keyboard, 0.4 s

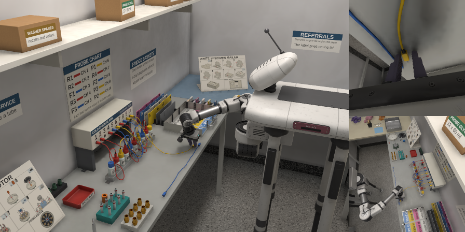R 116 1063 1847, 22 91 36, -86 0 52, 22. Base. Camera 1934, 0 43 90, 100 0 0

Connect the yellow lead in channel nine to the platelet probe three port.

> f5 x22
